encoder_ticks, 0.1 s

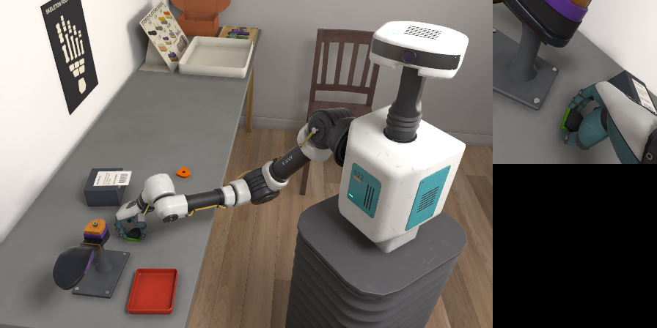R joints 15 30 90 5 -75 45, 497 -485 16, 1 1 -100, 72 -69 0, 40, tips 15 13 125, 24 68 126, 7 69 126, -10 43 56, -22 42 51. Torso joints 331. Base. Camera 688 455 979, -43 -67 -60, -85 53 2
2221,2394,3066,2105,1200,2557,40,15,13,125,24,68,126,7,69,126,-10,43,56,-22,42,51,331,0,0,2048

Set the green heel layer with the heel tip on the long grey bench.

2228,2411,3099,2125,1164,2551,65,15,2,125,24,87,125,7,86,126,-10,42,58,-22,42,54,331,0,0,2048
